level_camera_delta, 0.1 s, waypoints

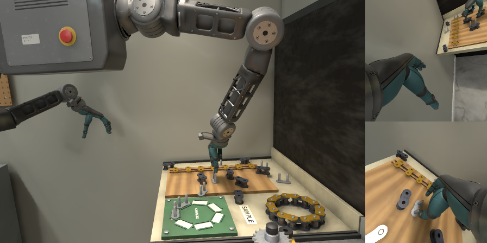R 113 381 988, 0 100 0, -7 0 100, 31, tips 15 15 125, 15 79 125, 6 43 74, -10 40 66. L -410 247 1131, 1 100 -1, -80 0 -61, 96, tips 15 12 123, 21 -106 124, 4 -106 125, -13 -107 122. Base. Camera 456, -1 18 98, 100 5 0

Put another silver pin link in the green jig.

R499505499500500500499t500500500i500500500m500500500r500500499 L499500500501498500500t500500500i500500500m500500500r500500500 B500500500
